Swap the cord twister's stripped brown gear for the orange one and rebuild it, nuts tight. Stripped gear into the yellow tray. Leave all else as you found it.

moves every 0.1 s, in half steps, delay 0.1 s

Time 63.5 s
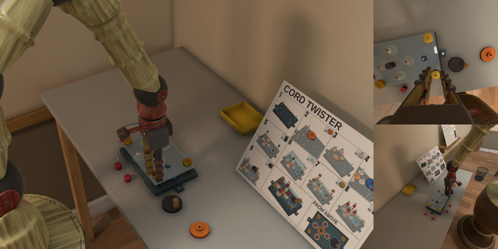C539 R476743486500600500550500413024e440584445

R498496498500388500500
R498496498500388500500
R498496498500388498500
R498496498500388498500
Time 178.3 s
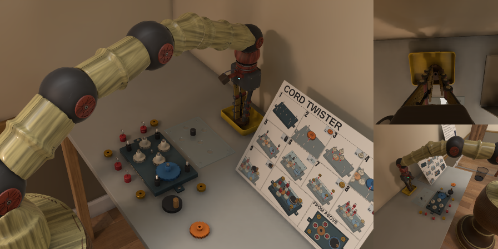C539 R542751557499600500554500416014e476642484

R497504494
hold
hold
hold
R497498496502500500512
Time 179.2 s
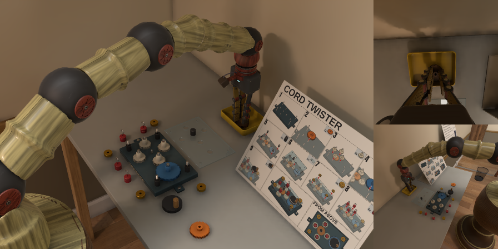C539 R542753557500600500554500416018e476643484

hold
hold
hold
hold
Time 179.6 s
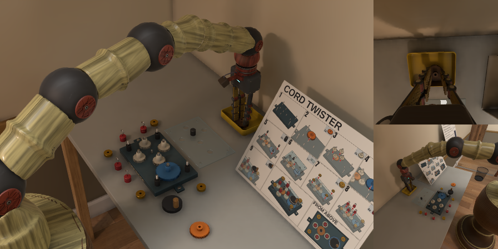C539 R542753557500600500554500416026e476643484

R498486498
R497474496
R495458495
R492452487
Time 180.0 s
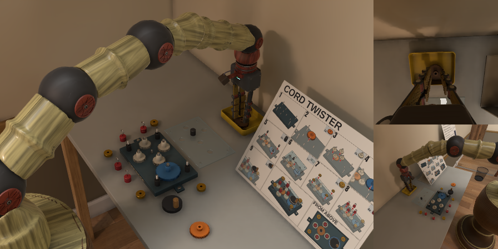C539 R542750557500600500554500416026e476641484

R482456470
R471468450
R456480431
R448488416
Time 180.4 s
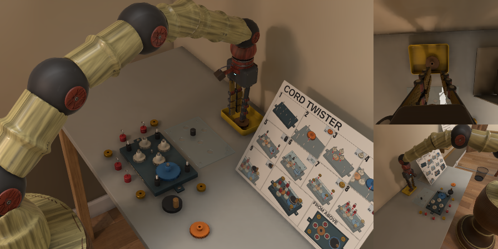C539 R538742550500600500554500416026e473629480

R443494409
R443494409
R440496407
R442496407
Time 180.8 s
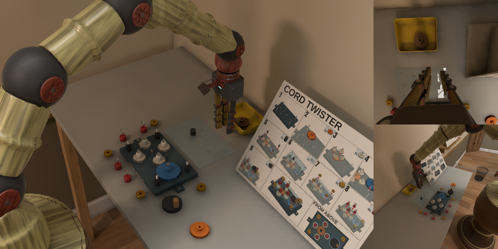C539 R525742531500600501554500416026e466612470

R442496407
R446496407
R454496401
R465496396
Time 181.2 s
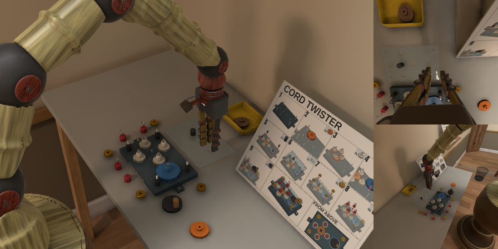C539 R513742511500600501554501416026e460599459

R475496394
R483496391
R487496391
R491494392
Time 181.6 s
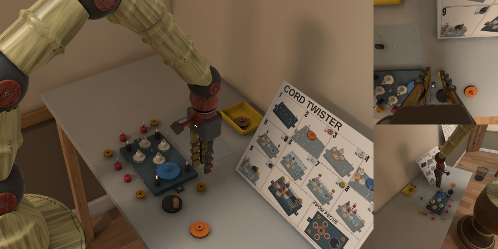C539 R508741489500600501554501416026e456591447

R491496392
R491496392
R491496392
R492496398
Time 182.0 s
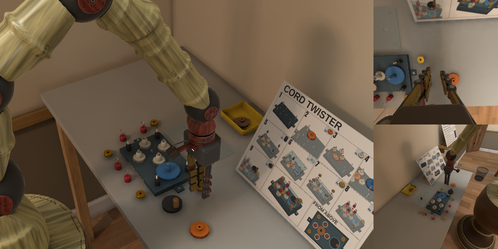C539 R506741466500600501554501416026e454586435

R494500412
R494508432
R498516460
R499522482
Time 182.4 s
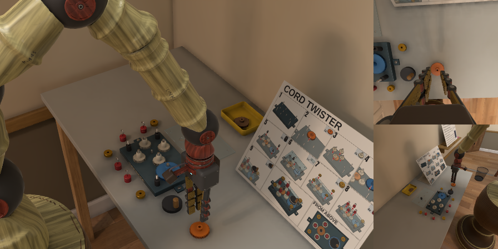C539 R505742449499600501554501416026e453584426

R499522494498500498500
R498518498
R498514498
R500510498
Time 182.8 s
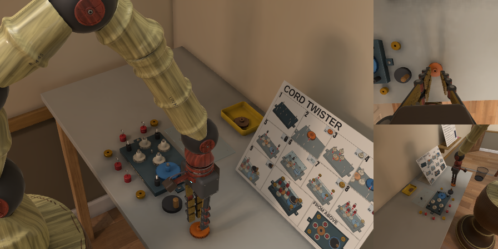C539 R505747448500600500554500416026e456587427

R500508498
R500504498
hold
R500498498
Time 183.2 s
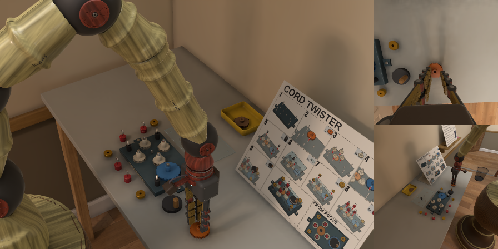C539 R505749448500600500554500416026e458588427

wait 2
R498504502
R499512504
R498516502
R500512500
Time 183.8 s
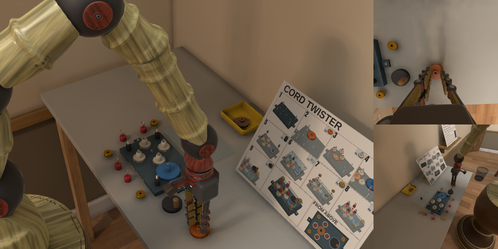C539 R505751449500600500554500416026e459589428

R498506498
hold
R497498496
R497498496500500500474
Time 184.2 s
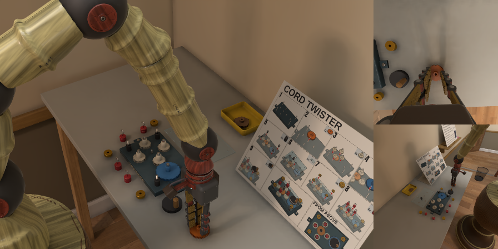C539 R505753449500600500554500416026e460590429

hold
hold
hold
R500496498
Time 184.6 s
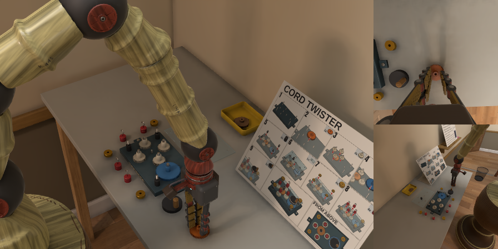C539 R505753449500600500554500416022e460591429

hold
hold
hold
hold
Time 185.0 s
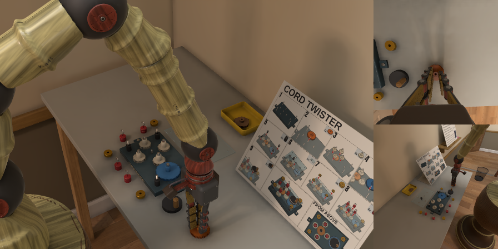C539 R505753449500600500554500416014e460590429

hold
R498488498
R498476498
R500458498
R498444502
